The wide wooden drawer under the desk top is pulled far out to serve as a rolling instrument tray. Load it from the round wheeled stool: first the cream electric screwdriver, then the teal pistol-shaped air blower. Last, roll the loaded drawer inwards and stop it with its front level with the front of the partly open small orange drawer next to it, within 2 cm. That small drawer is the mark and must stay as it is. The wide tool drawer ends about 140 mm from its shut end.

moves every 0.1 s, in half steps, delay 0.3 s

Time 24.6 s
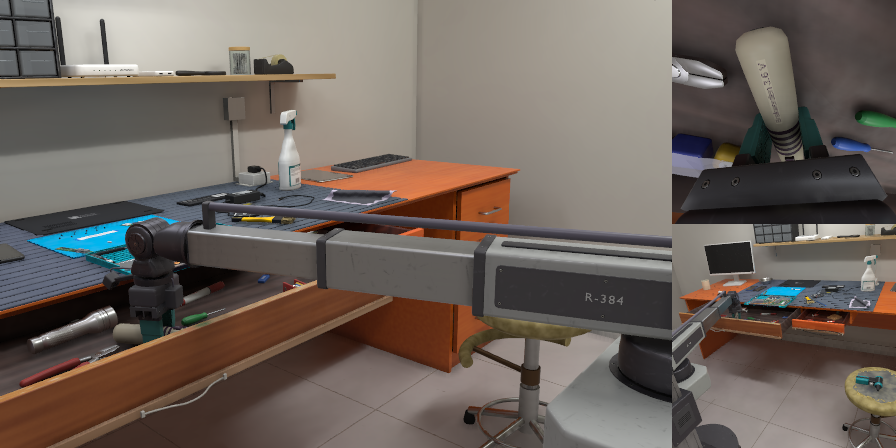C514 R416623516500600500520500598034e439574506

hold
hold
hold
hold
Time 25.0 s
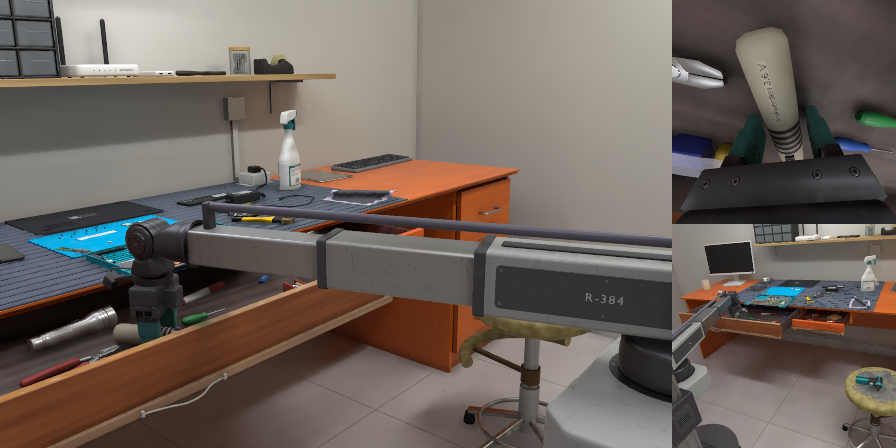C514 R416623516500600500520500598051e439574506

R500498500
R500488500e500488500
R500474500e500474500
R500456500e500462500
R500444500e500454500
R500438500e500452500
R500440500e500452500
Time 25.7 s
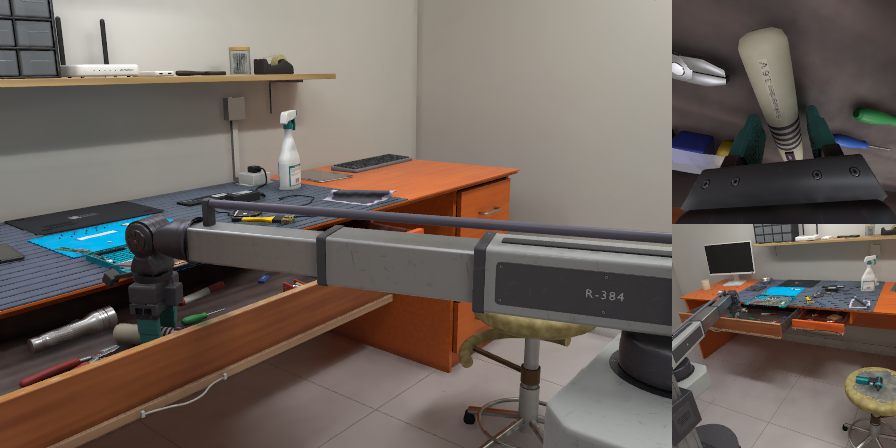C514 R416621516501600500520500598051e439572506

R500440500e500454500
R500440500e500454500
R500444500e500454500
R500456500e500456500
